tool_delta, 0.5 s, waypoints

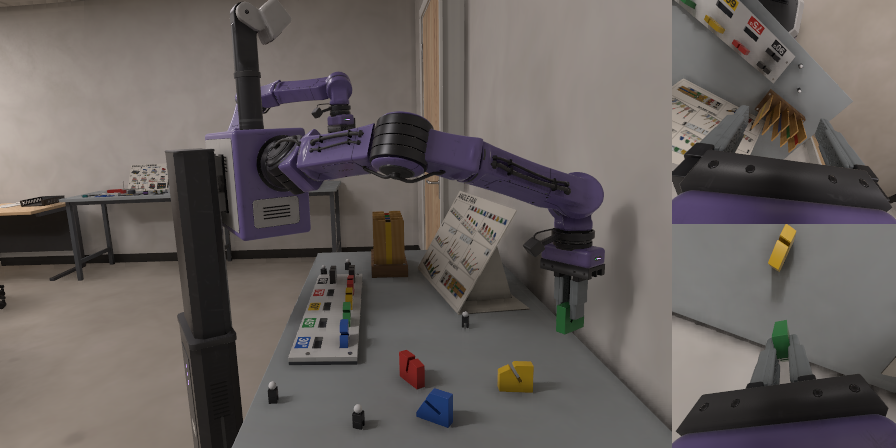R 418 340 814, 1 100 0, -50 1 87, 18. L 16 64 1490, 0 100 0, -44 0 90, 94. Base. Camera 472, -1 19 98, 100 5 0

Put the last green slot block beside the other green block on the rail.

R497536470500501486483 L500501500500500500500 B500500500
